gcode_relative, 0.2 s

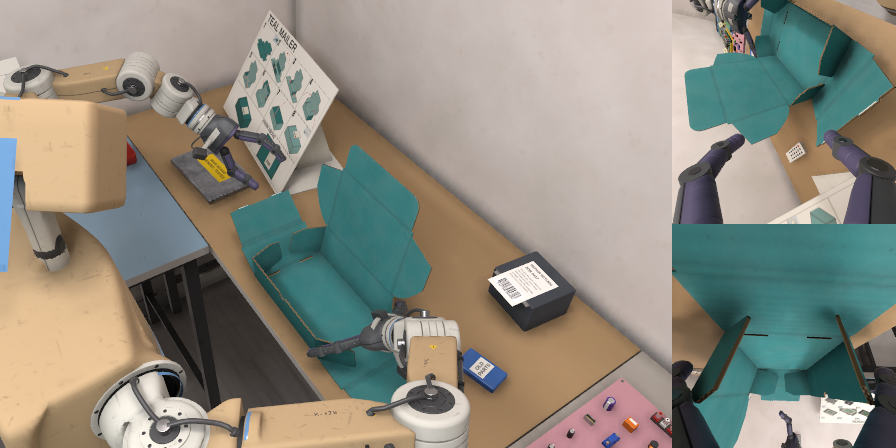R 463 -105 40, 5 74 -67, -100 6 0, 126, tips 0 -100 127, 0 102 129. L 498 234 185, 45 -69 -57, -32 47 -82, 92, tips 0 54 146, 0 -54 147. Base. Camera -59 -659 1019, 47 56 -68, 78 -62 3

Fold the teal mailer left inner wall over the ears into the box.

T1 G91 G1 X-0.4 Y0.8 Z0.3
T1 M100 (index) 0.0 1.6 -0.4
T2 G91 G1 X1.6 Y20.3 Z-21.9 A-6.2 B-4.4 C4.6 S92.5
